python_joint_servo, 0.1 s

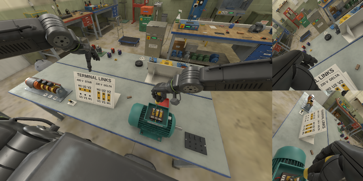R joints 121 27 -124 121 88 -30 27, 419 9 414, 1 -7 -100, 39 92 -6, 21, tips 13 22 105, 17 52 105, 3 59 104, -10 50 101, -23 53 91. L joints 8 109 4 124 84 -64 53, 443 371 528, 0 0 -100, -98 -21 0, 81, tips 13 10 103, 18 -89 104, 3 -90 105, -11 -90 102, -24 -88 86. Torso joints 936. Base. Camera 125 28 802, 61 21 -77, 33 -94 0
right.servo_j([2.118, 0.464, -2.166, 2.106, 1.533, -0.524, 0.478])
right.gripper.move(0.021)
right.move_thumb(0.013, 0.022, 0.105)
right.move_index(0.017, 0.052, 0.105)
right.move_middle(0.003, 0.059, 0.104)
right.move_ring(-0.010, 0.050, 0.101)
right.move_little(-0.023, 0.053, 0.091)
left.servo_j([0.136, 1.906, 0.062, 2.173, 1.459, -1.112, 0.920])
left.gripper.move(0.081)
left.move_thumb(0.013, 0.010, 0.103)
left.move_index(0.018, -0.089, 0.104)
left.move_middle(0.003, -0.090, 0.105)
left.move_ring(-0.011, -0.090, 0.102)
left.move_little(-0.024, -0.088, 0.086)
torso.move(0.936)
base.move(0.000, 0.000, 0.000)

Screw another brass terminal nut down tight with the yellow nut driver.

right.servo_j([1.857, 0.561, -1.901, 1.938, 1.992, -0.764, -0.495])
right.gripper.move(0.006)
right.move_thumb(0.014, 0.050, 0.094)
right.move_index(0.017, 0.040, 0.100)
right.move_middle(0.004, 0.047, 0.100)
right.move_ring(-0.009, 0.047, 0.101)
right.move_little(-0.023, 0.052, 0.091)
left.servo_j([0.129, 1.910, 0.068, 2.171, 1.462, -1.111, 0.921])
